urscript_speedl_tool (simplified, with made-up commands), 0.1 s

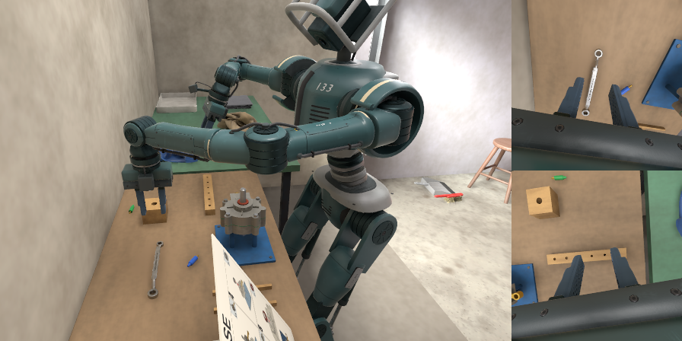R -172 388 1056, -39 92 -11, -29 0 96, 40. L -253 463 708, 1 100 0, 99 -1 15, 38. Base. Camera 598, 1 44 90, 100 -2 0

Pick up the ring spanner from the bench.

right: speedl(in_tool([0.000, 0.000, 0.000, 0.00, 0.00, 0.00]), a=5)
right: rq_move(163)
left: speedl(in_tool([-0.043, -0.005, 0.150, 0.01, 0.00, -0.04]), a=5)
left: rq_move(168)
set_base([0.000, 0.000, 0.00])
